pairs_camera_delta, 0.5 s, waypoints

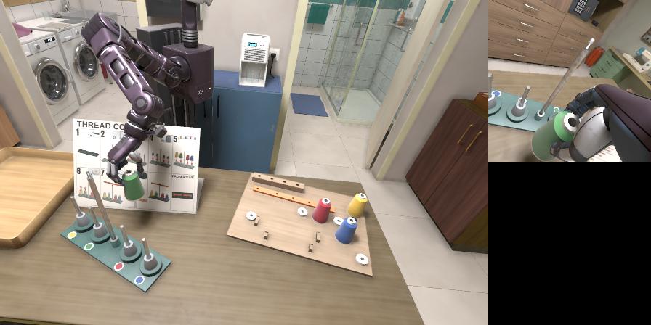R -311 42 685, 2 86 51, -77 34 -54, 35, tips 13 12 104, 20 60 105, 5 59 105, -9 36 47, -18 35 43. Base. Camera 1516, 7 -79 -61

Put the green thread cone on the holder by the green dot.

position x=-61 y=+0 z=-48 rotation rx=+0.8 ry=-2.8 rz=-1.4 grip=-14 thumb thumb_x=+1 thumb_y=+19 thumb_z=-4 index index_x=-1 index_y=-10 index_z=-2 middle middle_x=+0 middle_y=-11 middle_z=-4 ring ring_x=+0 ring_y=+0 ring_z=+0 little little_x=+0 little_y=+0 little_z=+0 | base forward=+0 left=+0 turn_left=+0.0
